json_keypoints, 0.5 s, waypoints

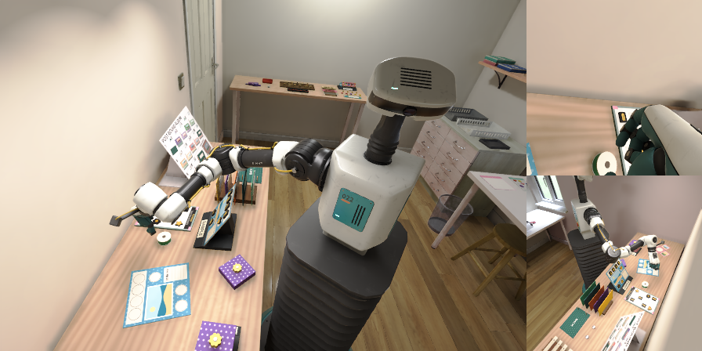R 330 -576 157, -9 9 -99, -9 -99 -8, 19, tips 16 23 106, 17 70 108, 6 44 74, -10 40 66, -21 39 60. Base. Camera 642 85 888, -68 -45 -59, -60 80 9
{"arm": {"points": [341.2, -586.3, 276.3, 331.9, -556.5, 158.8, 328.6, -595.2, 155.7], "thumb": [16.4, 23.0, 106.1], "index": [16.9, 70.1, 107.8], "middle": [6.2, 43.7, 74.2], "ring": [-10.0, 40.1, 65.7], "little": [-21.5, 39.1, 59.8]}, "base": [0.0, 0.0, 0.000]}

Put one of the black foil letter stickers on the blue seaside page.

{"arm": {"points": [239.2, -674.9, 195.4, 236.6, -642.9, 78.2, 213.1, -672.2, 76.8], "thumb": [17.4, 24.1, 106.1], "index": [16.7, 70.2, 107.6], "middle": [6.2, 43.2, 74.4], "ring": [-10.0, 40.1, 66.5], "little": [-21.1, 39.8, 59.5]}, "base": [-0.1, 0.0, 0.000]}
